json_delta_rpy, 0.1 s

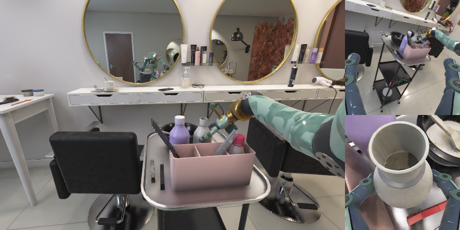R 302 -502 931, 70 26 -67, 35 -94 0, 49, tips 0 -30 96, 0 31 97. L 332 114 1131, 20 -98 -7, -94 -21 27, 83, tips 0 50 96, 0 -49 97. Camera 88 -75 1154, 59 -74 -32, -78 -62 0

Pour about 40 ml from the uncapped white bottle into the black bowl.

{"right": {"position": {"x": 0.0, "y": -0.2, "z": -0.5}, "grip": 0.42}}
